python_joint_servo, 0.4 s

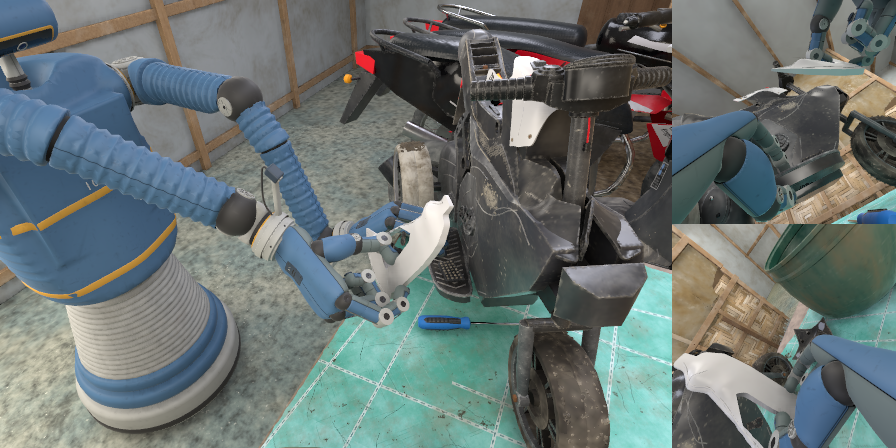R joints 119 0 30 76 42 31 43, 1001 3 268, 71 66 -26, 54 -74 -40, 22, tips 29 41 176, 31 106 178, 11 72 101, -19 69 90. L joints 96 -5 2 70 12 85 -6, 991 237 128, 95 12 -30, -30 -4 -95, 17, tips 26 -51 198, 37 -93 197, 8 -95 198, -22 -94 193. Torso joints 74. Camera 1188 -488 783, -43 67 -60, 87 48 -8
right.servo_j([2.072, -0.006, 0.525, 1.328, 0.734, 0.535, 0.750])
right.gripper.move(0.022)
right.move_thumb(0.029, 0.041, 0.176)
right.move_index(0.031, 0.106, 0.178)
right.move_middle(0.011, 0.072, 0.101)
right.move_ring(-0.019, 0.069, 0.090)
left.servo_j([1.676, -0.089, 0.026, 1.225, 0.202, 1.486, -0.103])
left.gripper.move(0.017)
left.move_thumb(0.026, -0.051, 0.198)
left.move_index(0.037, -0.093, 0.197)
left.move_middle(0.008, -0.095, 0.198)
left.move_ring(-0.022, -0.094, 0.193)
torso.move(0.074)

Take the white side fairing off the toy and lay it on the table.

right.servo_j([2.124, 0.036, 0.423, 1.375, 0.632, 0.361, 0.576])
right.gripper.move(0.007)
right.move_thumb(0.031, 0.061, 0.170)
right.move_index(0.034, 0.086, 0.170)
left.servo_j([1.621, -0.131, 0.076, 1.038, 0.321, 1.381, -0.249])
left.gripper.move(0.003)
left.move_thumb(0.031, -0.089, 0.184)
left.move_index(0.037, -0.080, 0.192)
left.move_middle(0.008, -0.089, 0.195)
left.move_ring(-0.021, -0.092, 0.193)
